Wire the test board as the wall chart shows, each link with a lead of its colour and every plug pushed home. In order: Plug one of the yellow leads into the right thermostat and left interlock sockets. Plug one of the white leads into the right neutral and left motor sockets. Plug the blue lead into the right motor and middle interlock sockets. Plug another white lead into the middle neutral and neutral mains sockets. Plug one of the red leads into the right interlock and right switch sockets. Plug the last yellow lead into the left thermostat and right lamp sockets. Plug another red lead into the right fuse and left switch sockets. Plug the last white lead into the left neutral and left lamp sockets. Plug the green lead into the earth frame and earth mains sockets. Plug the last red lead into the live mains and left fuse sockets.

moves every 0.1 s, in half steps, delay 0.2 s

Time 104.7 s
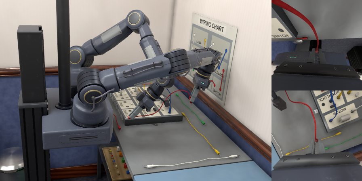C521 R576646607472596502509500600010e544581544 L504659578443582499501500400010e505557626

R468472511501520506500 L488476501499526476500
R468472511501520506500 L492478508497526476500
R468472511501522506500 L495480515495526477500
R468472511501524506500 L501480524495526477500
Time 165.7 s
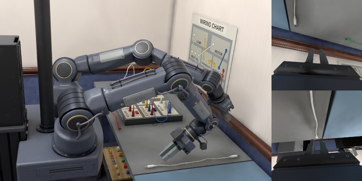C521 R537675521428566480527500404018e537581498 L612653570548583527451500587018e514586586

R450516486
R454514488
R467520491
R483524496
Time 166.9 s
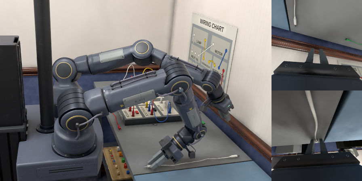C521 R526683518427565479527500404018e538582496 L612653570548583527451500587018e514586586

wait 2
R498498500 L496498499
R498484500501500494500 L495500495502502498500
R500474502503500487500 L492502493503506495500
R502474502506500480500 L492504490503508493500
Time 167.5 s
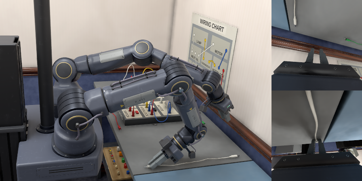C521 R526683518428566479527500404011e537580496 L612653570548583527451500587018e514586587

R507482503509500474500 L492504490503508493500
R509488504508500470500 L492504490503506493500
R509490502509500467500 L492506490503506495500
R509492502510500469500 L493506487503506495500
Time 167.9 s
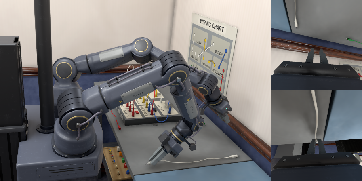C521 R528678519440578483527500404010e532568493 L611654568554580526456500590018e513583588

R509492504510500469500 L493506485503506493500
R509490504509500467500 L493506485503506493500
R509490502509500467500 L493508485503506493500
R509492502509500467500 L494510481502508491500
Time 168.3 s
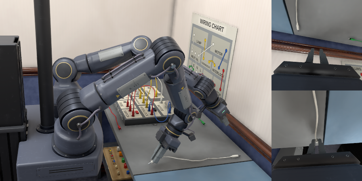C521 R530677519460591489527500404010e525557490 L609656565558577525460500592018e512581587

R511492504509500467500 L493512477502508491500
R511490504509500467500 L492514475504508491500
R509490502507500468500 L492518471504508491500
R509492502509500467500 L493522467504508489500
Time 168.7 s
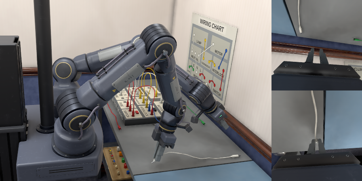C521 R532675520484599496527500404010e517549490 L608658560564573523465500594018e512580585

R509492502509500467500 L493524461503508485500
R508492500507500468500 L494532446504508483500
R504492501507500474500 L497538439504506483500
R500496502505500485500 L497540439505504485500
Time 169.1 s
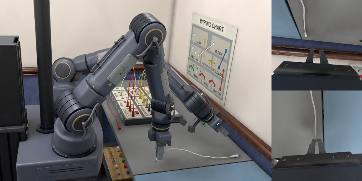C521 R535674520509600502527500404010e508542498 L607664552572566522471500596018e513582577

R500498502502500491500 L498538453504502489500e507546459
R501498504 L499534476503500493500
L499522496
R498500502 L496510499
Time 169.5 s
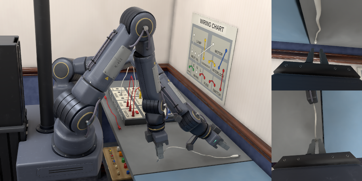C521 R535673520520598506527500404010e504541504 L607673541579558522474500596018e514591567

hold
hold
hold
L522506507
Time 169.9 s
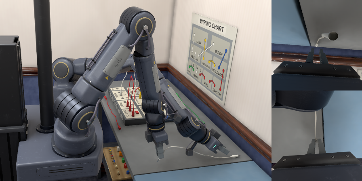C521 R536673521520598505527500404010e504541504 L607675540579557522473500596018e514592567

L544512513
L551514517498502500500
L548512514
L531516510
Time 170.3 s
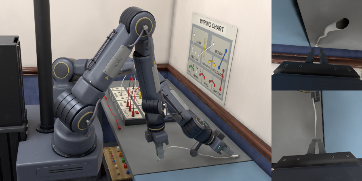C521 R536673521519598505527500404010e504541504 L615678543579558521474500597018e515599567

R498498500 L513522505500500498500
L504520501
L498516500
L498508500
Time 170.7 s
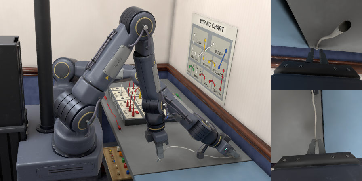C521 R536673521519598505527500404010e504541504 L620682544579558521474500597018e515608566

L498506500
hold
hold
L498506500500500500481
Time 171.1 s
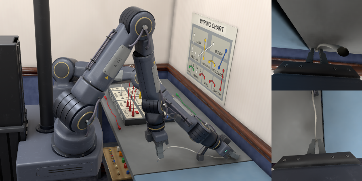C521 R536673521520598505527500404010e504541504 L620683544579557521474500597019e515609565

hold
hold
L498506500498500502500
hold
hold
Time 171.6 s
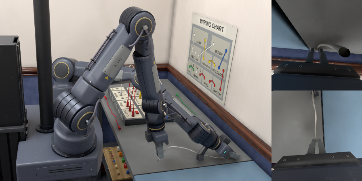C521 R536673521520598505527500404010e504541504 L620683544580557521474500597011e515609565

R497494505500498500500 L497496503
R494484510500496500500 L495482503
R491466523500494500500 L487464515499496504500
R482446541498492502500 L474452532498490509500
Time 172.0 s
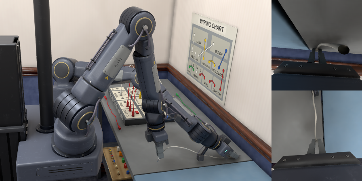C521 R536672521519598506528500404010e503540503 L620683544579557521474500597011e516607566

R479434554498490502500 L462456551495484515500e501440549
R480430560500490500500 L453462566492478520500e499444560
R481432562502492498500 L449468575491474523500
R480438560502494498500 L445472576489474523500
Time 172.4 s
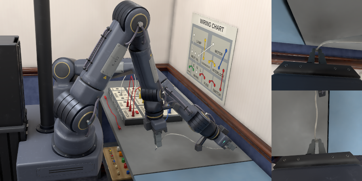C521 R532660531518598506534500406010e496534496 L614674552572564526466500594011e515593575

R482444557502494498500 L446476571489474523500
R484444557503496495500 L446476571487472523500
R483446555503496493500 L449480567486472521500
R482448557503496493500 L449480565486472519500
